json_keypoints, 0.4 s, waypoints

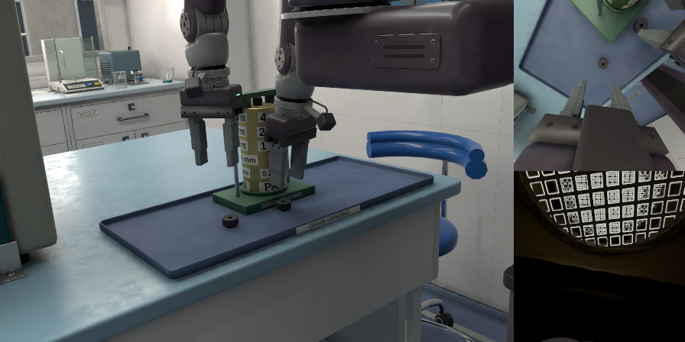R 389 2 73, 16 2 -99, 17 -99 0, 48. L 396 152 138, 0 -1 -100, -86 -52 0, 48. Base. Camera -346 617 351, 77 -57 -27, -61 -79 -6
{"right": {"points": [369.3, -1.2, 191.0, 383.3, 34.9, 72.5, 394.8, -31.6, 72.9]}, "left": {"points": [395.4, 152.3, 257.6, 366.4, 133.9, 137.6, 425.0, 169.2, 137.6]}, "base": [0.0, 0.0, 0.000]}

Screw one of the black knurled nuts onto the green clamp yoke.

{"right": {"points": [370.2, 2.2, 191.4, 384.1, 39.0, 73.1, 395.7, -27.5, 73.0]}, "left": {"points": [396.9, 173.8, 190.4, 370.1, 153.8, 70.2, 426.4, 192.8, 70.7]}, "base": [0.1, -0.1, 0.000]}
